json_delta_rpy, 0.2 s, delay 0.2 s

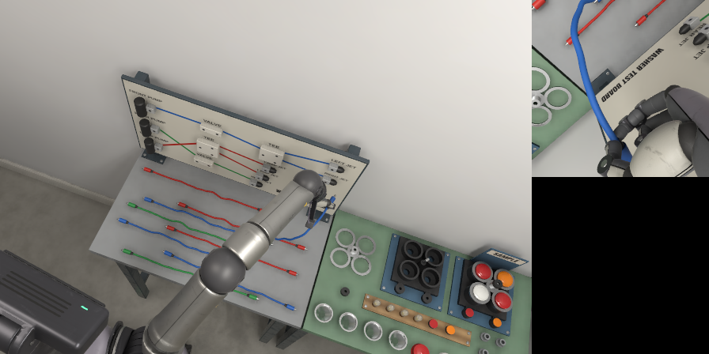R 519 -539 301, 3 -83 -56, 40 52 -75, 0, tips 15 31 90, 16 46 92, 5 38 53, -8 36 47. Base. Camera 4 -310 1443, 45 -3 -89, 15 -98 11

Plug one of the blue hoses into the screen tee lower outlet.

{"arm": {"position": {"x": 18.1, "y": 45.5, "z": -9.6}, "rotation": {"roll": -0.6, "pitch": 0.9, "yaw": 4.9}, "thumb": {"thumb_x": -0.2, "thumb_y": -1.2, "thumb_z": 1.0}, "index": {"index_x": 0.0, "index_y": 1.2, "index_z": 0.6}}}
